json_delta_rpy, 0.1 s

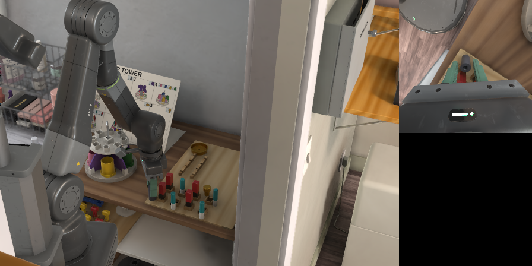R 326 -202 48, 0 0 -100, 93 36 0, 33. Base. Camera -1002 -455 1126, 84 7 -55, 9 -100 1

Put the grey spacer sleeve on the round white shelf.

{"arm": {"position": {"x": 0.2, "y": -0.4, "z": -0.6}, "grip": 0.16}}
